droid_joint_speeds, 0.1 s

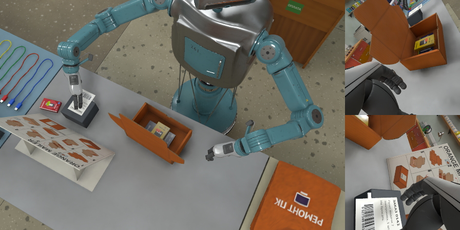R joints 46 50 -17 90 67 -74 -38, 575 -379 960, 20 -15 -97, 69 72 3, 78, tips 15 0 125, 21 93 125, 4 93 126. L joints 42 58 -22 113 81 -79 -15, 468 279 978, -1 0 -100, -64 77 1, 54, tips 15 -12 125, 21 -81 126, 4 -81 125. Torso joints 292. Base. Camera 835 305 2170, -32 -22 -92, -54 84 -1

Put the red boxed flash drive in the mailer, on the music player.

[0.43, -0.15, -0.09, -1.03, -0.36, 0.20, -0.07, 0.19, 0.000, 0.000, 0.000, 0.000, 0.000, 0.000, 0.000, 0.000, 0.000, 0.00, 0.00, 0.00, 0.00, 0.00, 0.00, 0.00, 0.44, 0.000, 0.000, 0.000, 0.000, 0.000, 0.000, 0.000, 0.000, 0.000, 0.000, 0.000, 0.000, 0.00]
